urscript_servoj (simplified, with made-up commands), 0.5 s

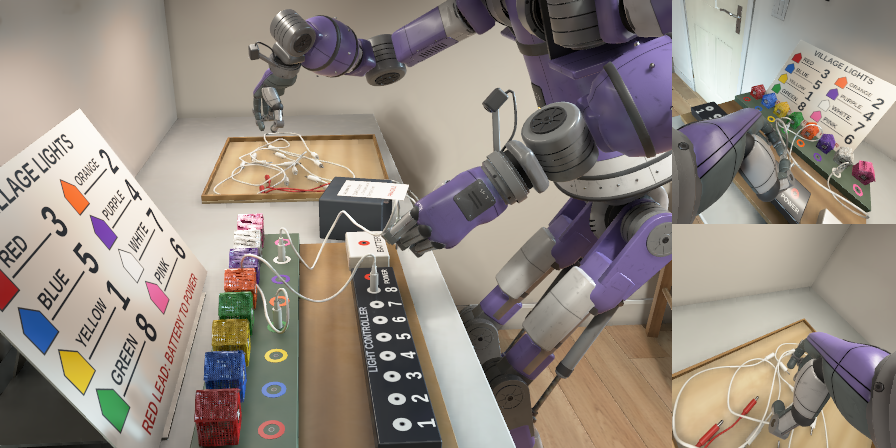R joints 77 34 -48 101 30 -114 103, 547 -208 106, 1 19 -98, 43 -89 -17, 35, tips 15 12 110, 15 81 112, 6 44 74, -10 41 66. L joints 99 120 -109 133 3 -14 149, 359 397 136, 54 -57 -61, -64 -76 14, 1, tips 18 -34 107, 19 -55 109, 7 -45 63, -10 -43 55. Torso joints 421. Base. Camera 463 1116 465, -4 -92 -40, -100 5 -1
right: servoj([1.3451, 0.5964, -0.8296, 1.7659, 0.5209, -1.9975, 1.8052])
right: rq_move(161)
right: set_thumb([0.015, 0.012, 0.110])
right: set_index([0.015, 0.081, 0.112])
right: set_middle([0.006, 0.044, 0.074])
right: set_ring([-0.010, 0.041, 0.066])
left: servoj([1.7322, 2.0944, -1.9034, 2.3213, 0.0486, -0.2518, 2.6061])
left: rq_move(252)
left: set_thumb([0.018, -0.034, 0.107])
left: set_index([0.019, -0.055, 0.109])
left: set_middle([0.007, -0.045, 0.063])
left: set_ring([-0.010, -0.043, 0.055])
set_torso([0.421])
set_base([0.000, 0.000, 0.0000])

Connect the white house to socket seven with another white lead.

right: servoj([1.5340, 0.6497, -1.1896, 1.4859, 0.6348, -1.9624, 2.1194])
left: servoj([1.8882, 1.9486, -2.1024, 2.2576, -0.1612, -0.5074, 2.6061])
left: rq_move(255)
left: set_thumb([0.021, -0.056, 0.093])
left: set_index([0.024, -0.034, 0.093])
left: set_ring([-0.010, -0.042, 0.056])
set_torso([0.420])
set_base([0.000, 0.000, -0.0001])
